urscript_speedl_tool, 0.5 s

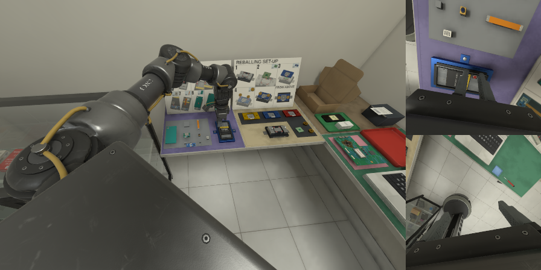R 594 164 -10, 0 100 0, 80 0 -60, 110. L 91 594 576, 0 100 0, -10 0 99, 23. Base. Head 37 51. Camera 1392, 0 77 63, 100 0 0

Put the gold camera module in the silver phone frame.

speedl(in_tool([0.000, 0.000, 0.000, 0.00, 0.00, 0.00]), a=5) # right
rq_move(0) # right
speedl(in_tool([0.166, -0.067, 0.005, 0.01, 0.00, -0.02]), a=5) # left
rq_move(202) # left
set_base([0.000, 0.000, 0.000])
set_head([0.00, 0.00])
